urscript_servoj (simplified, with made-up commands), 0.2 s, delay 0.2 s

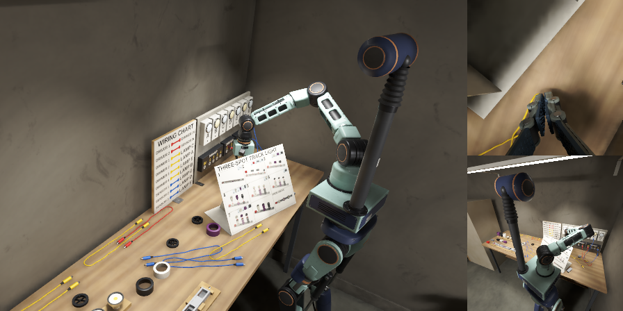R joints 36 69 61 99 -67 60 -89, 528 61 77, -4 4 -100, 65 76 0, 3. Torso joints 431. Base. Camera -421 1309 1036, 55 -68 -48, -74 -67 10
servoj([0.6207, 1.1975, 1.0682, 1.7265, -1.1674, 1.0440, -1.5512])
rq_move(250)
set_torso([0.431])
set_base([0.000, 0.000, 0.0000])

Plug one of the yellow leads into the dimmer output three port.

servoj([0.5134, 1.2752, 1.0270, 1.7140, -1.2561, 1.0024, -1.5304])
rq_move(255)
